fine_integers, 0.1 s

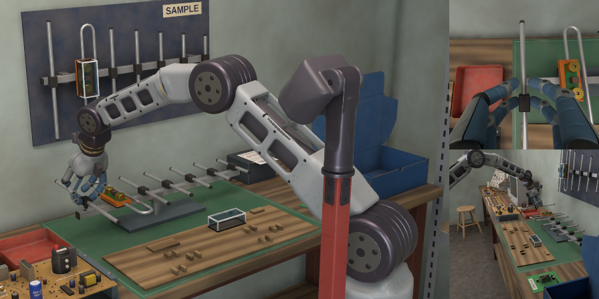R 1093 192 139, 43 0 -90, 0 -100 0, 14, tips 18 -15 147, 18 15 147, -18 16 147, -18 -16 147. Base. Camera -452 968 806, 74 -60 -31, -63 -78 0
109267,19167,13943,30624,39,6990,1373,1842,-1510,14680,1842,1463,14671,-1842,1581,14711,-1842,-1590,14686,0,0,0

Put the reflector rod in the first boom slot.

112268,17959,13129,30732,-69,6733,1371,1842,-1490,14705,1842,1492,14682,-1842,581,14311,-1842,-590,14286,-7,2,4
